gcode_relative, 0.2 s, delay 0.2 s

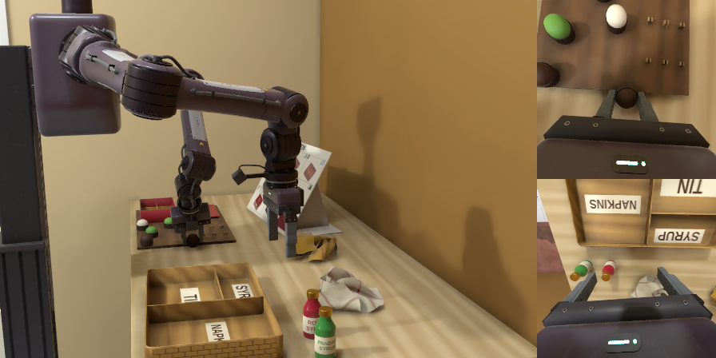R 430 -402 186, 0 0 -100, 0 100 0, 110. L 341 204 27, 12 47 -88, 99 -9 8, 39. Base. Camera 58 -1581 573, 28 94 -20, 96 -28 -1

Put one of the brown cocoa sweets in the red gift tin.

T2 G91 G1 X-2.5 Y9.5 Z18.1 A-1.2 B-0.2 C1.7 S36.5
